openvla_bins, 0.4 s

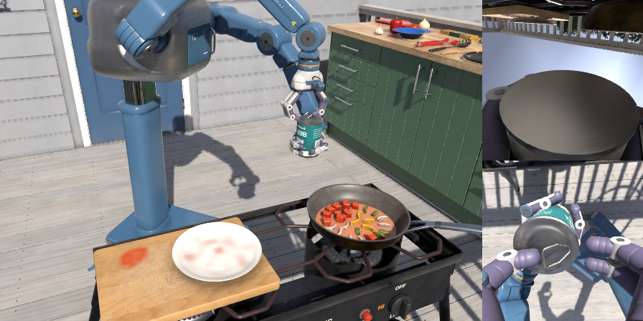R 186 -124 1172, 0 89 46, -93 17 -33, 46, tips 0 -32 130, 12 31 131, -12 31 131. L 188 -30 1181, -29 43 -86, 96 13 -25, 18, tips 0 24 142, 12 -10 143, -12 -10 143. Camera 1394, 0 -89 -46

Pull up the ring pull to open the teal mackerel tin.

122 131 126 128 128 128 92 128 128 128 128 128 128 128 128 128 128 128 128 128 128 128 5 128 128 128 128 128 128 128 128 128
